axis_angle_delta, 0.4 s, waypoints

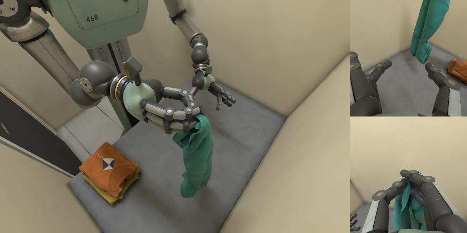R 585 -10 519, 87 50 -3, 50 -87 1, 0, tips 0 -10 144, 23 -7 143, 0 6 149, -23 -4 143. L 446 183 265, 82 -47 -34, -50 -87 1, 74, tips 0 47 145, 23 -102 129, 0 -45 147, -23 -103 129. Base. Camera 721 -136 785, -48 30 -82, 55 83 -2

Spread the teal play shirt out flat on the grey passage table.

right position: 0.0 0.0 0.0; rotation: -0.28 0.93 -0.24 0.7; thumb: 0.0 1.1 -0.5; index: 0.0 0.0 0.0; middle: 0.0 -1.5 -0.6; ring: 0.0 0.1 0.1
left position: 0.0 0.0 0.0; rotation: 0.92 -0.17 -0.34 0.5; gripper: 7.5; thumb: 0.0 0.0 0.0; index: 0.0 0.0 0.0; middle: 0.0 0.0 0.0; ring: 0.0 0.0 0.0
base: -4.1 -3.3 2.8
